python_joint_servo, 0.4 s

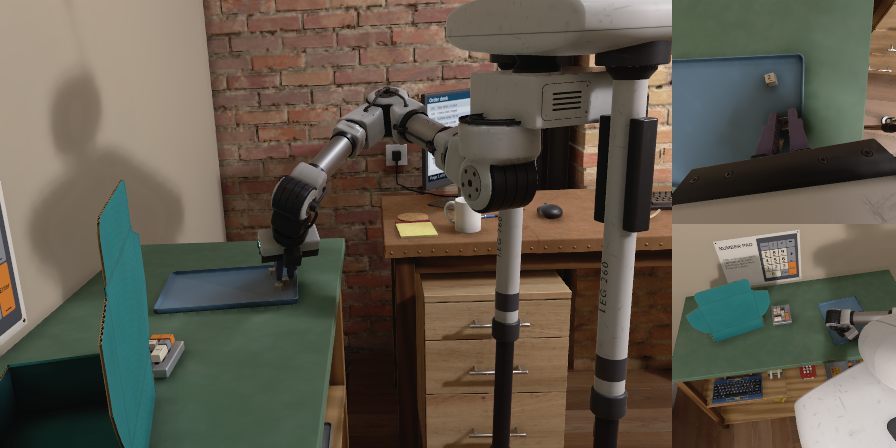R joints 87 105 -101 133 -110 97 137, 565 -263 28, 0 -58 -82, -100 1 0, 13. Torso joints 602. Base. Camera 832 965 475, -29 -92 -27, -95 31 -5
arm.servo_j([1.513, 1.838, -1.761, 2.318, -1.927, 1.700, 2.394])
arm.gripper.move(0.013)
torso.move(0.602)
base.move(0.000, 0.000, 0.000)

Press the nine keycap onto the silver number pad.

arm.servo_j([1.523, 1.872, -1.685, 2.311, -1.853, 1.712, 2.335])
arm.gripper.move(0.000)
